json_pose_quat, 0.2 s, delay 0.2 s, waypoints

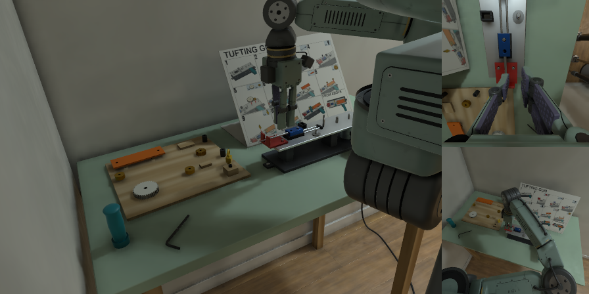R 588 -144 141, 0 -1 -100, -98 18 0, 21. Base. Camera 58 382 457, 75 -48 -46, -58 -81 -9
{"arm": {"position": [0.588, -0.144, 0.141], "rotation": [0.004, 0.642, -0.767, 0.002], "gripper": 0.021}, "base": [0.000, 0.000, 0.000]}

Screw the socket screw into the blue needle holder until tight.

{"arm": {"position": [0.614, -0.054, 0.126], "rotation": [0.003, 0.640, -0.768, 0.000], "gripper": 0.018}}
